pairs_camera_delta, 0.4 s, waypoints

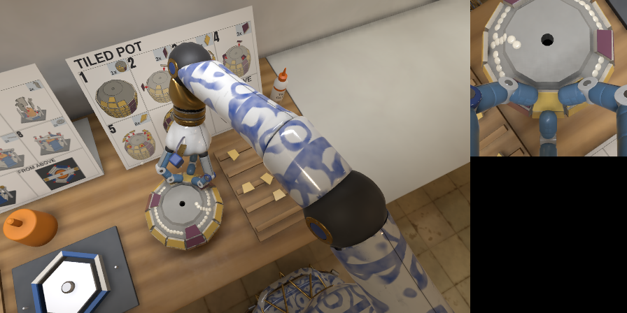R -103 51 613, -11 81 57, -80 -41 43, 22, tips 0 -20 132, 17 9 132, -16 9 133. Base. Camera 713, 5 -40 -91

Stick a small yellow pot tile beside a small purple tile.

position x=+0 y=+0 z=+0 grip=+2 thumb thumb_x=+0 thumb_y=-2 thumb_z=+0 index index_x=+1 index_y=+1 index_z=+0 middle middle_x=-1 middle_y=+1 middle_z=+0 | base forward=+0 left=+0 turn_left=+0.0
